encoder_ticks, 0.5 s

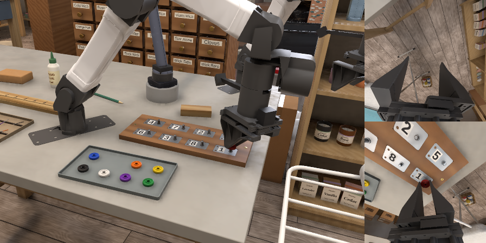R joints 36 37 76 69 91 41, 360 -54 34, -1 -3 -100, 9 100 -3, 21. L joints 2 27 73 83 92 -2, 398 296 117, -4 3 -100, 8 100 3, 75. Camera 782 -509 388, -71 54 -45, 59 81 4
2454,2464,2912,2832,3088,2514,21,2071,2354,2873,2990,3093,2021,75

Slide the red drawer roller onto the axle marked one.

2445,2469,2927,2813,3067,2514,16,2071,2354,2873,2990,3093,2021,75
